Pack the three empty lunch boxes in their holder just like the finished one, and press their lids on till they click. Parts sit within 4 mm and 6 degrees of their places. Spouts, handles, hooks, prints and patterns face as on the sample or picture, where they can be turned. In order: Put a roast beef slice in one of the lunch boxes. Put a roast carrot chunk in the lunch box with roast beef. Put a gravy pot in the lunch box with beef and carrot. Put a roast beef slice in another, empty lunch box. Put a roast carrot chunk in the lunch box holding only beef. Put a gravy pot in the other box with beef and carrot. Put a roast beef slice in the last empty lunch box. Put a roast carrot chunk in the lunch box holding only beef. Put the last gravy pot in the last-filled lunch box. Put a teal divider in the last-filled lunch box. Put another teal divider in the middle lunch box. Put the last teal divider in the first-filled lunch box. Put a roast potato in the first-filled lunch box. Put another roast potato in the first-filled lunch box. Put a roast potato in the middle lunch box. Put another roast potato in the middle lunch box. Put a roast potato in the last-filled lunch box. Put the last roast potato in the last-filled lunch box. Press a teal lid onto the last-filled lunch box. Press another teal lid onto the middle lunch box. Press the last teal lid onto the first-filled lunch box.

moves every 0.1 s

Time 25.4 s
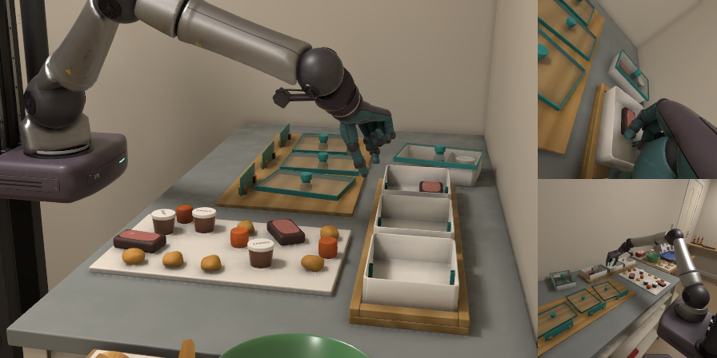C518 R541592566528596500550486585025t515519624i515574626m506543574r490541566l479539559e436515560

R440503463491515515500
R440503463492515516500i500502500
R440502462493516516500
R440502462494516516500
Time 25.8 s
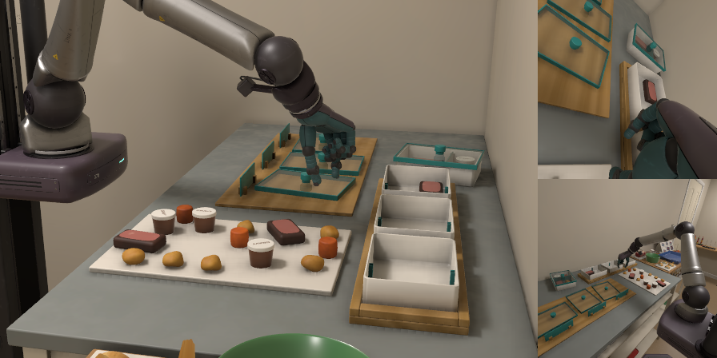C518 R520594553509599488566503575025t515519624i515575625m506544574r490540566l479539559e425504565

R441502462494517517500
R441503462495517517500
R442504462496517517500
R447508465497515515500
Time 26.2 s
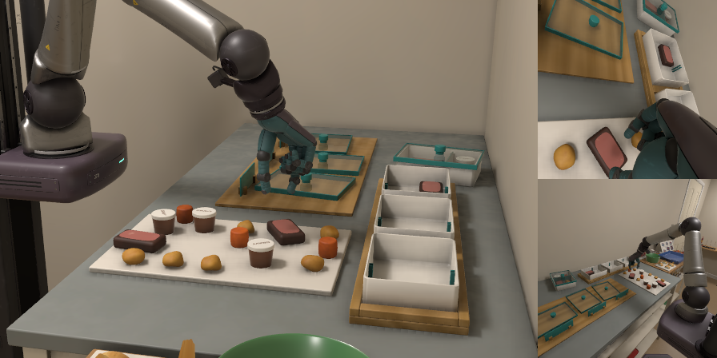C518 R500595540487598482577521560025t515519624i515575626m506544574r490540566l479539559e420499570

R454513470498513513500
R468517480498510509500
R480518488499506506500
R491513495
